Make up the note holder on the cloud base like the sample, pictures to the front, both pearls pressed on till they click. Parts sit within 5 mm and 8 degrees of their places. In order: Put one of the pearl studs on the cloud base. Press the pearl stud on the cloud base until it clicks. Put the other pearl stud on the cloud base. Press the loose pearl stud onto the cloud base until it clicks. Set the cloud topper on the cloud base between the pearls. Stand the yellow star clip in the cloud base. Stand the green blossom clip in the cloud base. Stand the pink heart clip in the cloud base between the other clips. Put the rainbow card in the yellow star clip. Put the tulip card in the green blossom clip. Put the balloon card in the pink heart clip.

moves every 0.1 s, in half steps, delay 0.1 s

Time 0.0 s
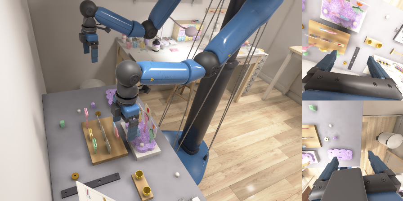C537 R443627490500600500443500582094e513591521 L497635378500600500557500418094e565582419

hold
B502500496
B506500487
B512499475
B518498464
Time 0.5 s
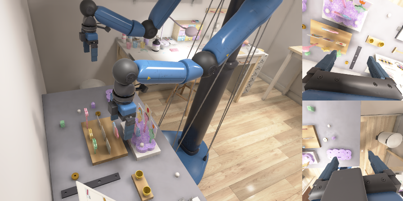C537 R441626493500600500445500584094e512591521 L493634379500600500555500416094e563582419

R494504500 B523498454
B526497447
B528497442
L501498502 B528497440
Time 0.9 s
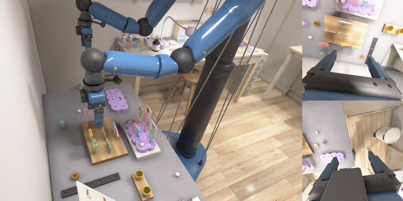C537 R431627512500600500458500591094e507591529 L465635392500600500542500409094e543582421

B527497442
B525497446
B522498453
B518498462
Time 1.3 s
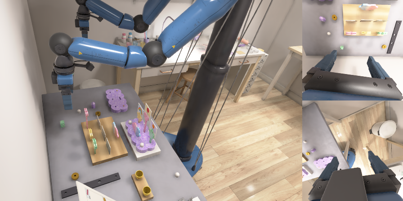C537 R424627537500600500475500597094e501591540 L437635412500600500525500403094e518582427

B513499473
B507500485
hold
hold
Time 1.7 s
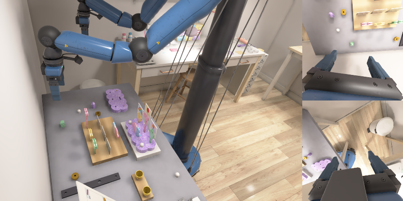C537 R422627547500600500482500598094e499591546 L426635422501600500518500402094e506582432

hold
hold
hold
hold
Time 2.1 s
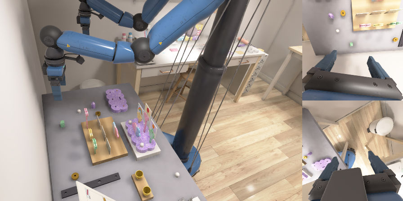C537 R424627546500600500482500598094e500591546 L428634421500600500518500402094e506582432

R500500517500504500500 L507516513500500500460
R502498535500508500500 L517530524500500500460
R507498555500512500500 L521544535501500502460
R509498567500516500500 L522552543499500504500
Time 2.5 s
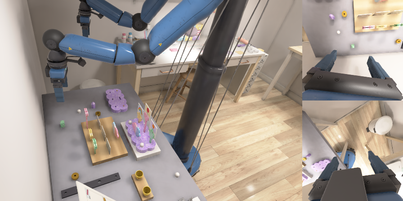C537 R423627552500600500486500599094e500591547 L429639425500600500518500402094e508583433

R508500559500514500500 L520560550497500510460
R504500543500510500500 L512562551497500516460
R502500523500506500500 L506564549496500518472
L506568547497500520500
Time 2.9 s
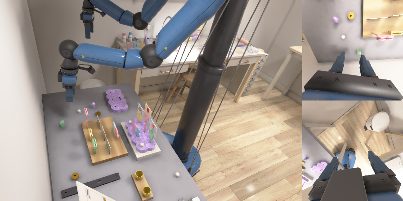C537 R424627563500600500495500600094e500591552 L432653436491600498518500402038e516589438

L504572547498500518500
L503576545498500513500
L501572534
L502564523
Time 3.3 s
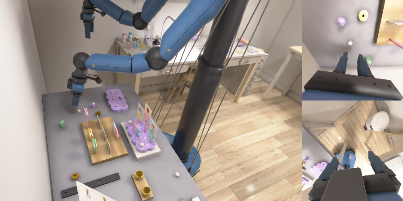C537 R424627563500600500495500600094e500591552 L433670446480598496518500402032e522593442

L498544511
L499526504
L500512500
hold
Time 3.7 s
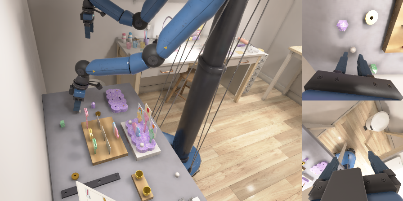C537 R424627563500600500495500600094e500591552 L433679448480598496518500402032e519591443

hold
hold
hold
hold
hold
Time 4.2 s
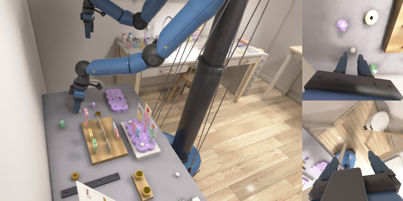C537 R424627563500600500495500600094e500591552 L433678448480598496518500402032e518591443

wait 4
R502498499 L502500499
hold
hold
L500498500
hold
L501502502
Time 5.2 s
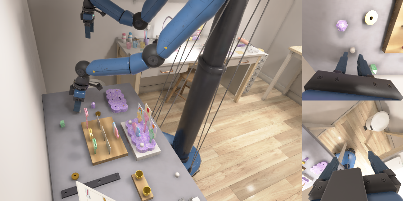C537 R425627563500600500495500600094e500591552 L433678448480598496518500402032e519591443

L503514503
L504524505
L503526503
L503522501
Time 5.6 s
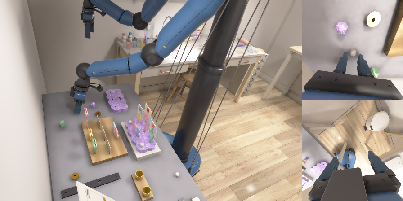C537 R425627563500600500495500600094e500591552 L434682449480598496518500402032e517590444

L502512499
hold
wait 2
L500500500
L500500500500500500468
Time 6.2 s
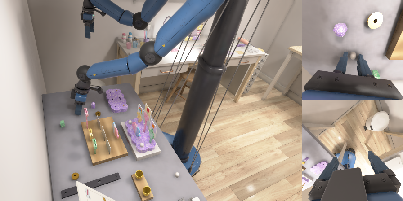C537 R425627563500600500495500600094e500591552 L434685449480598496518500402032e516589444

hold
hold
hold
hold
hold
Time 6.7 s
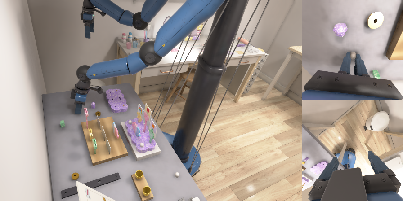C537 R425627563500600500495500600094e500591552 L434685449480598496518500402017e516589444

L501488502
L501470504
L507454514
L518448534500502500500
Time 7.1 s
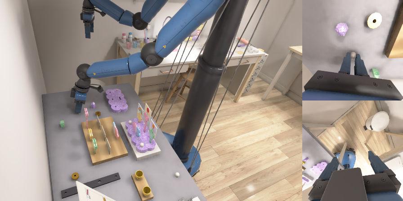C537 R424627563500600500495500600094e500591552 L434682449480598496518500402017e518590444

L528452550500506500500
L538462559500512500500
L547472562500518500500
L552480562500522500500
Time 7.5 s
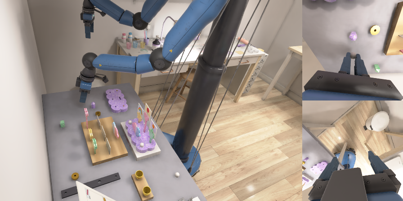C537 R425627563500600500495500600094e500591552 L440671459480598497514500401017e528596446

L557486565500526500500
L564490569500528500500
L571496570500528500500
L574500572502528499500
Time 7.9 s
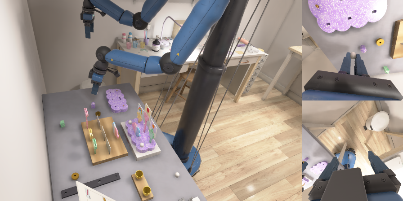C537 R424627563500600500495500600094e500591552 L453668473479598500495499400017e540600448

L572506572502526499500
L567512570500526500500
L557518565500522500500
L544522554502516499500
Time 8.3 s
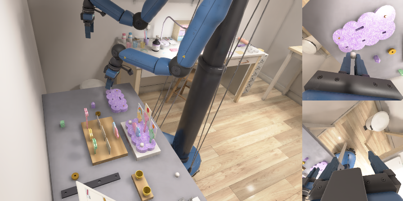C537 R425627563500600500495500600094e500591552 L468669489479598505474499403017e550602448

L531522540502508499500
L519518523
L507510513
L501504504
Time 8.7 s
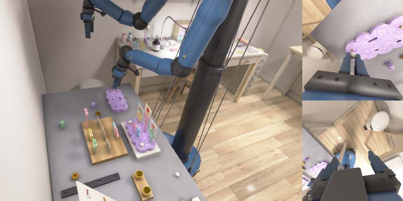C537 R425627563500600500495500600094e500591552 L476673498480598507467500406017e552602449

hold
L500500500500502500500
hold
L500500500500500500500
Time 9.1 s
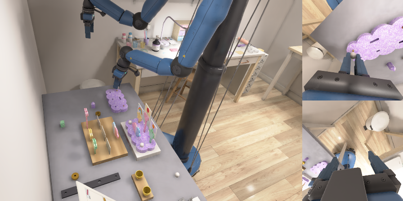C537 R425627563500600500495500600094e500591552 L476674499480598507467500406017e551602449

hold
hold
L500498500
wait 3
L502512499
L502524499
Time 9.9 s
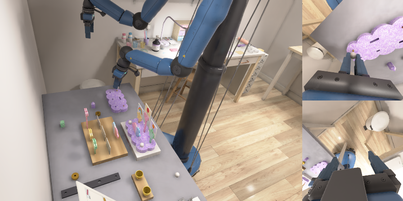C537 R425627563500600500495500600094e500591552 L476674499480598507467500406017e551602449

L500522500
L500514500
L500510500
L500508500
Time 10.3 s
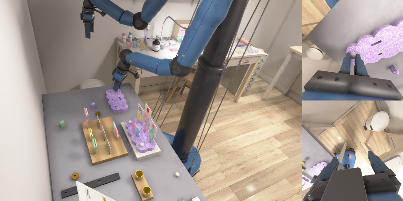C537 R425627563500600500495500600094e500591552 L476679499480598507467500406017e551602449

hold
L502504499
hold
hold
L500500500
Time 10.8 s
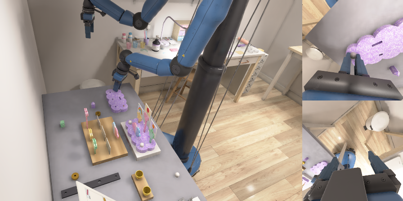C537 R425627563500600500495500600094e500591552 L476679499480598507467500406017e550602449

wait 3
L500500500500500500510
L500500500500500500507
hold
hold
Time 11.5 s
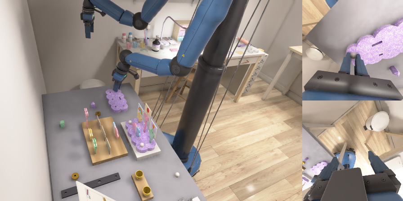C537 R425627563500600500495500600094e500591552 L476679499480598507467500406024e550602450

L502494499499500498500
L506478498496500489500
L505470490493500479500
L498482477491500474500
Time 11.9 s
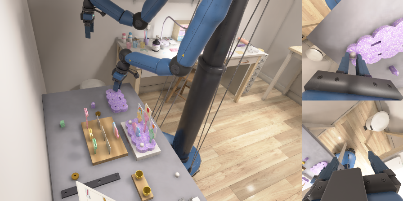C537 R425627563500600500495500600094e500591552 L477677499484599505467500406024e549601450

L495498472491500475500
L498510484495500485500
R500500500 L501516496
L502516499
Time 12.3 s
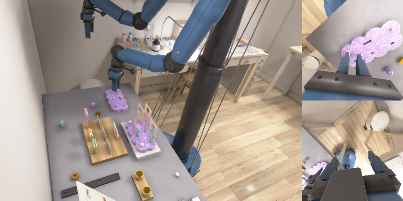C537 R424627563500600500495500600094e500591552 L476676494500600500466500406024e543600453

L502520499
L502526499
L503530497
hold
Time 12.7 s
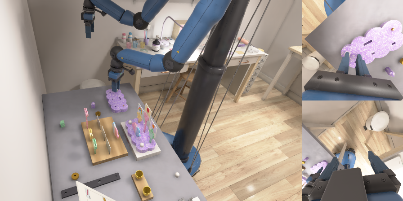C537 R425626563500600500495500600094e500591552 L476677494500600501466501406023e542599453

L502526499
L504516499
L503506497
L502496499
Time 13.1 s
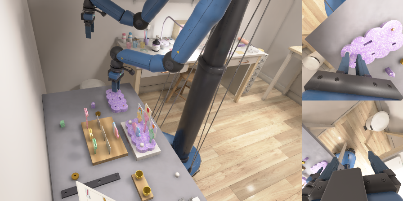C537 R425627563500600500495500600094e500591552 L476677494500600501466501406023e542599453

L502490499
L502490499
hold
hold
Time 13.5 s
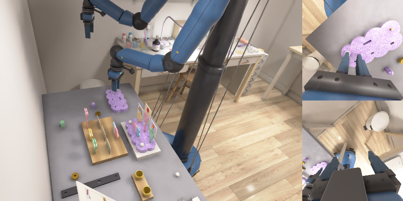C537 R424627563500600500495500600094e500591552 L476676494500600500466500406024e542600453

hold
hold
hold
L498500501
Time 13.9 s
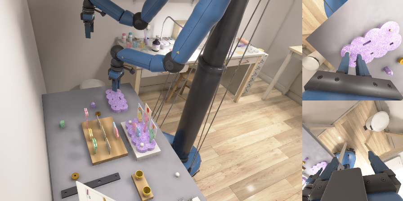C537 R425627563500600500495500600094e500591552 L476676494500600500467500406024e543600453

L498500501
hold
hold
L499480492500500500508
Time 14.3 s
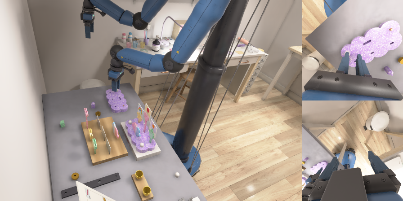C537 R425627563500600500495500600094e500591552 L476676494500600500467500406024e542599453

L499460479
L499458448500496500500
L499462418500490500500
L504470401500478500500
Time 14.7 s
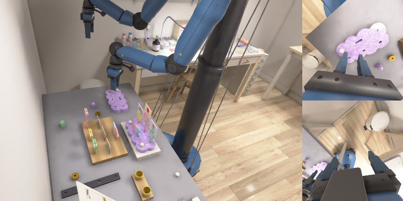C537 R424627563500600500495500600094e500591552 L476668486500600500469500405032e545601450

L510476397500466500500
L514480395500458500500
L519482396497452499500
L523486397497450499500
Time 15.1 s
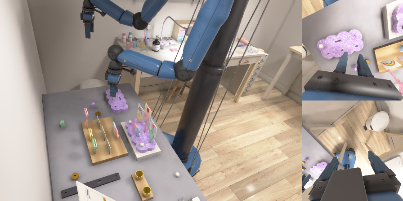C537 R425627563500600500495500600094e500591552 L478662463500600501495501400032e554603442

L526488398498450501500
L530488398498450501500
L534490399500450500500
L539492399500450500500
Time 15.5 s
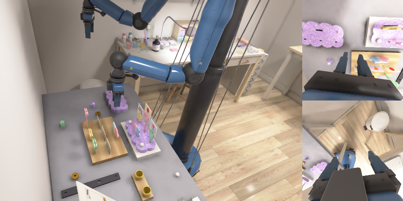C537 R425627563500600500495500600094e500591552 L484660441500600500533500406032e563603439

L543492400497450499500
L547492403497450499500
L550494406498450501500
L551496414497454499500
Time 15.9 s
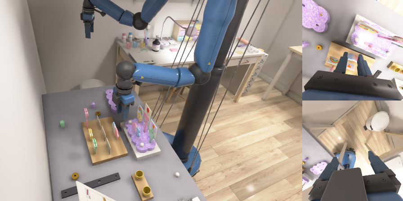C537 R425627563500600500495500600094e500591552 L494658419500600501566501425032e570603440

L551498423499456498500
L553498426500458500500
L554500430498458501500
L557500431497458499500
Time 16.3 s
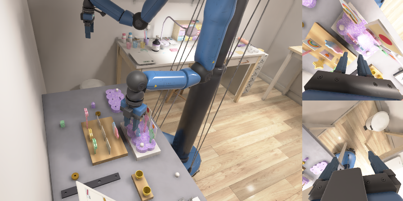C537 R425627563500600500495500600094e500591552 L505657402499600501587501450032e573603444

L563502431499458498500
L569506431499454498500
L577508430497452499500
L585512434497450499500
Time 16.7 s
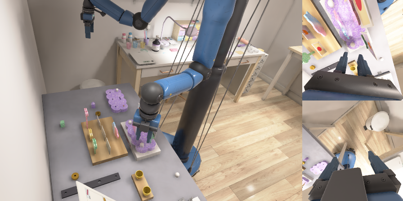C537 R425627563500600500495500600094e500591552 L519658387500600501598500482032e572603447

L589516439499450498500
L590524447499450498500
L590532454499452498500
L587542463497458499500
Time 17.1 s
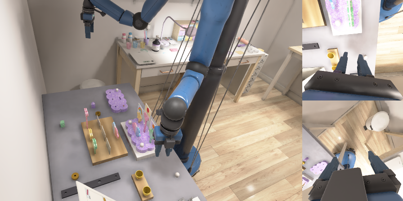C537 R425627563500600500495500600094e500591552 L539662374500600501598500520032e569603448

L579552472497466499500
L562558483499476498500
L543556489499486498500
L523544494
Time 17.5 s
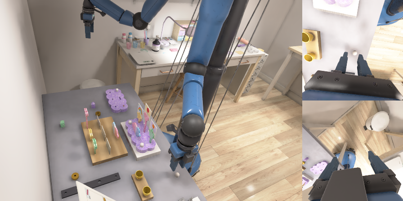C537 R425627563500600500495500600094e500591552 L554673369500600500591500542032e566603448

L510528499
L504514499500500500500
hold
L500500500
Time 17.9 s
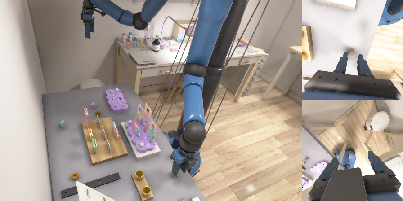C537 R425627563500600500495500600094e500591552 L556679369500600500590500543032e565603446

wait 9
L502498499
hold
hold
L500500500
L500504500
L500516500
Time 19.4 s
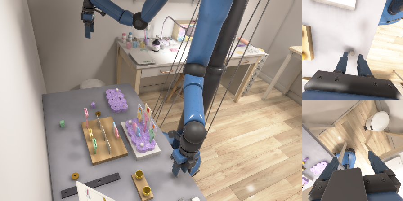C537 R425627563500600500495500600094e500591552 L557679369500600500590500543032e565603446

L498528501
L498528501
L500524500
L500514500
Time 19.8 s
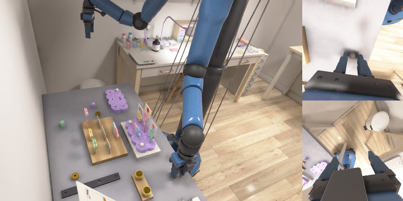C537 R425627563500600500495500600094e500591552 L556684369500600500590500543032e565603445

hold
hold
L500498500500500500468
hold
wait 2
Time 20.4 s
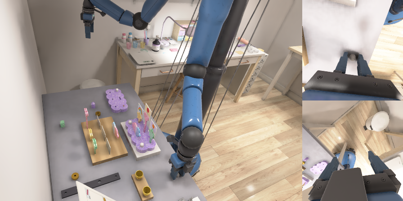C537 R425627563500600500495500600094e500591552 L556685369500600500590500543032e565603445

hold
hold
L500496500
L498478501
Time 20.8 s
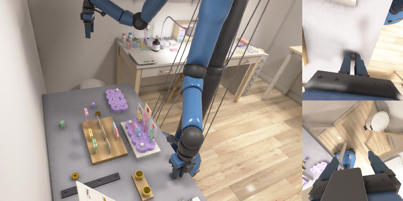C537 R425627563500600500495500600094e500591552 L556685369500600500590500543017e565603445

L494458500
L472440499500504500500
L447432500500512500500
L425442509500522500500
